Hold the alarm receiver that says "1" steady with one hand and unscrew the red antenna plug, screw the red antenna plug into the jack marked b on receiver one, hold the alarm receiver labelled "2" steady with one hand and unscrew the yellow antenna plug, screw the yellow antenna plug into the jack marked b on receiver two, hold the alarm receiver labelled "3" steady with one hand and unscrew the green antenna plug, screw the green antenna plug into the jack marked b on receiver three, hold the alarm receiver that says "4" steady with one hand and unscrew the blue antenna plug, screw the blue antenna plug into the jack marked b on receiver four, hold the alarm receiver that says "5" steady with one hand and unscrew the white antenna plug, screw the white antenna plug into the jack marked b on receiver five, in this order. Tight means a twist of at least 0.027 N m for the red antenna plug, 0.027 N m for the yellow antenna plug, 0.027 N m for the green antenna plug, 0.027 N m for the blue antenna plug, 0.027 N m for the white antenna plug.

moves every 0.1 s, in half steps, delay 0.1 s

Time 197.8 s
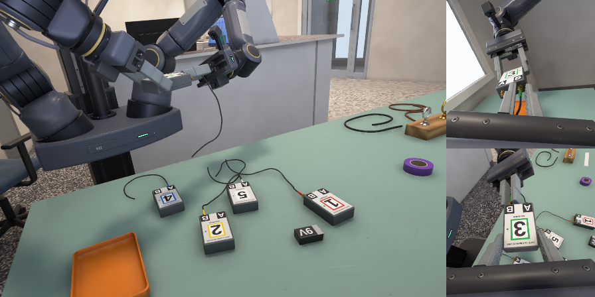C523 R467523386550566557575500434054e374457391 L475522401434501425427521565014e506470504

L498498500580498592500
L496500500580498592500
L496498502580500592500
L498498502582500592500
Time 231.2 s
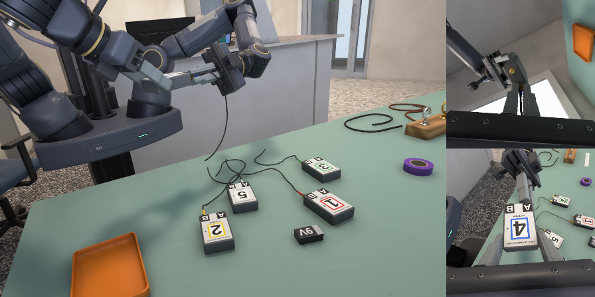C523 R467522386549566557575500434054e374457391 L481522396434500425525595479007e515485510

L498498502580502594500
L496498502582500594500
L496498502580500590500
L496498502580500592500
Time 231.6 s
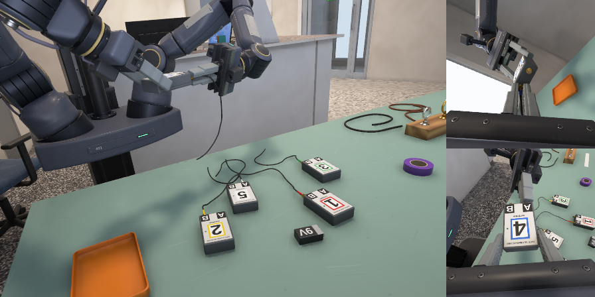C523 R467522386550566557575500434054e374457391 L481522396434500425460584536007e511478505

L498498502580500592500
L498498502580500594500
L498498502582500594500
L498498502580500592500
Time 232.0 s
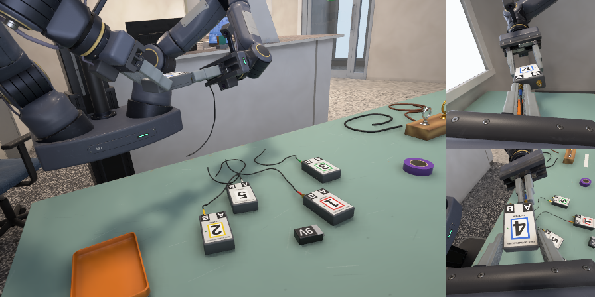C523 R467522386550566557575500434054e374457391 L481522396434500425425510566007e508473501

L498498502580500592500
L498498502580500592500
L498498502580500592500
L498498502580500592500e494494490
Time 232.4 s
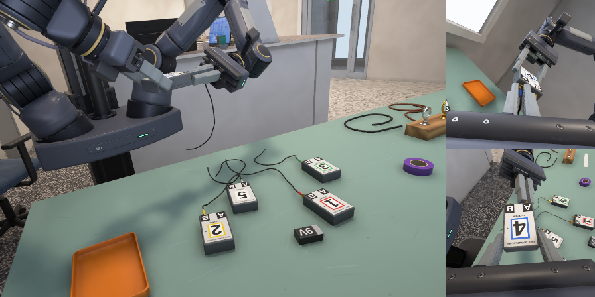C523 R467522386550566557575500434054e374457391 L481522396434500425448428546007e505469497

L498498502578500590500
L500498502580500594500
L500498502580500592500
L500498502570500580500
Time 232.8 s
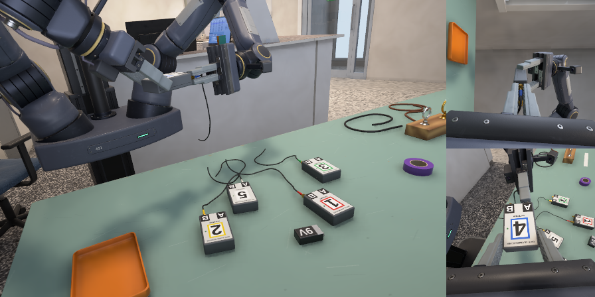C523 R467522386550566556575500434054e374457392 L481522396434500425508401493007e504468495

L500498504558500566500
L500498504534500538500
L500498502512500514500
hold
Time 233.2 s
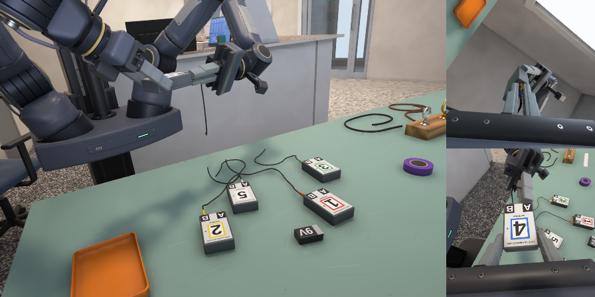C523 R467522386550566556575500434054e374457392 L481522396434500425538414467007e503467494

hold
hold
L498498502498500498510
L498498502498500498507
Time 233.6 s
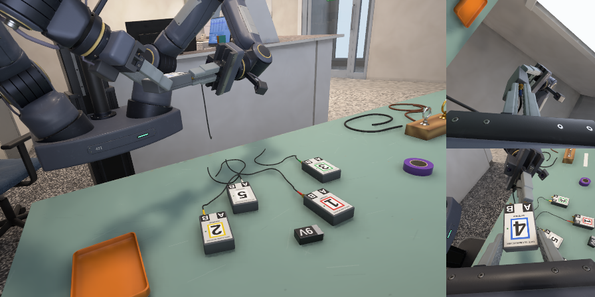C523 R467522386550566556575500434054e374457392 L481522396434500425538414466007e503467494

hold
L500498504500500500500
hold
L498500502
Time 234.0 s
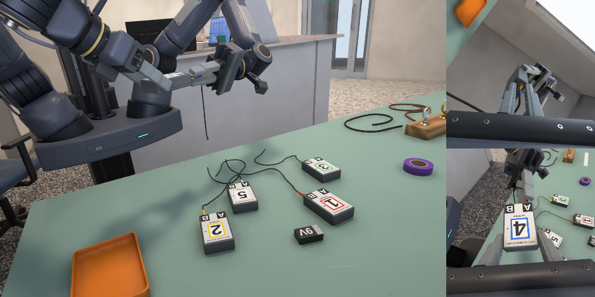C523 R467523386550566556575500434054e374457392 L481522397434500425537413467014e503466494

L496500500492500492500
L496498500464500458500
L498498500436500426500
L498498502422500410500
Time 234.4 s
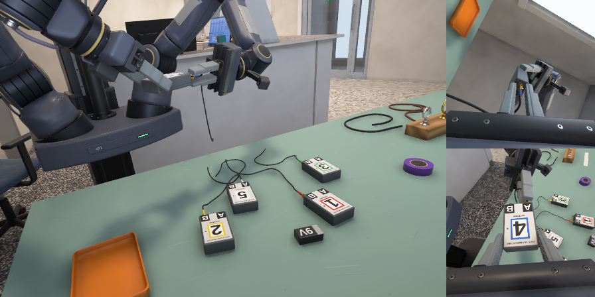C523 R467522386550566556575500434054e374457392 L481522396434500425512401489014e503467495

L498500502418500406500
L498498502418500406500
L498498500420500408500e514518514
L498498500420500408500
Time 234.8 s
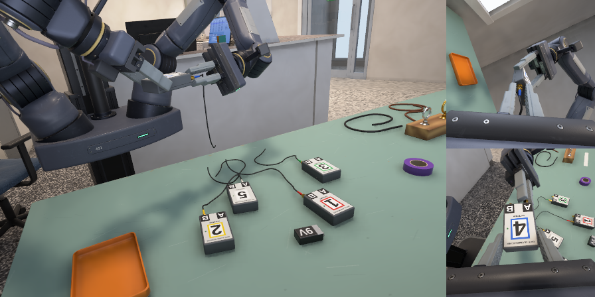C523 R467523386550566556575500434054e374457392 L481522396434500425449427545014e506470498

L498498502420500408500
L498500502420500408500
L498500502418502406500
L498498500418502406500
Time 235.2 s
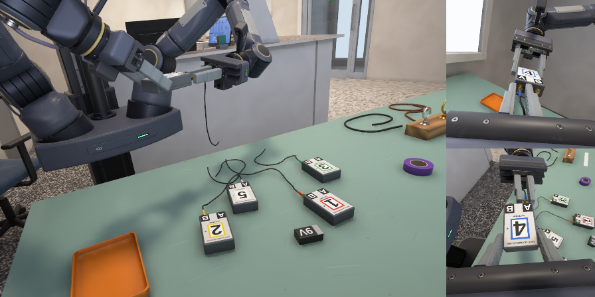C523 R467522386550566556575500434054e374457392 L481522396434500425425507566014e508473501

L498498500420500408500
L496498502418500408500e518526520
L496498502420500408500
L498498500418500406500
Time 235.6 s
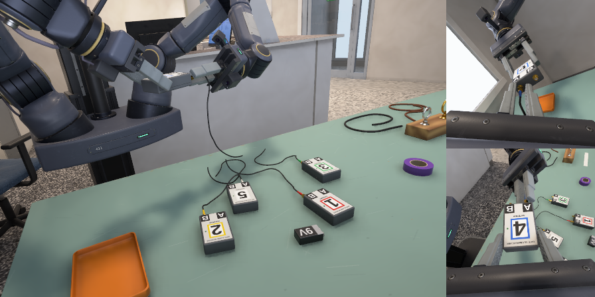C523 R467522386550566556575500434054e374457392 L481522396434500425457582538014e511477505

L498498500418500406500
L498498502418500406500
L498500502420500406500
L498500500420500408500e520544522
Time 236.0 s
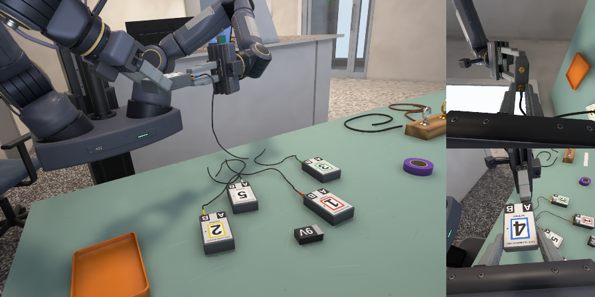C523 R467522386550566556575500434054e374457392 L481522396434500425521596482014e514484509

L498498500418502406500
L498498502420500408500
L496498502424500412500
L496498502432500422500
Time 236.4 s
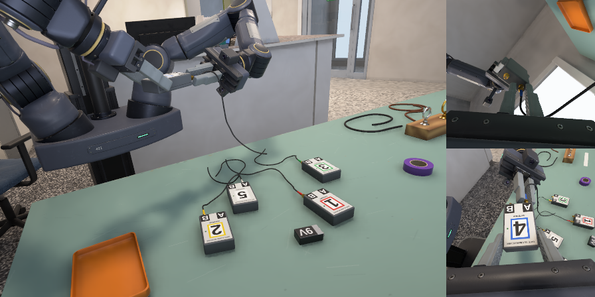C523 R467522386550566556575500434054e374457392 L481522396434500425569539439014e518494514

L498498500444500436486
L498498500468500464500
L498498500490500488500
hold
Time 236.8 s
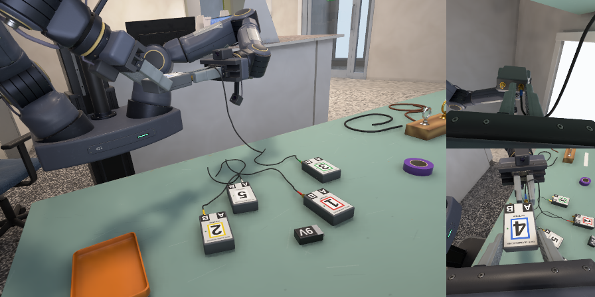C523 R467522386550566556575500434054e374457392 L481522396434500425575500434008e520499515

hold
hold
hold
hold
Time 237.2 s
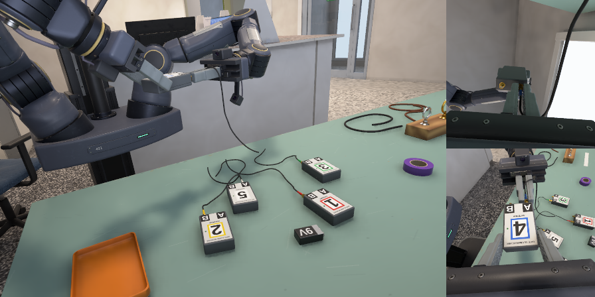C523 R467522386550566556575500434054e374457392 L481522396434500425575500434007e520499515

hold
L496498502532500538500
L496498502566500576500
L496498502580500590500
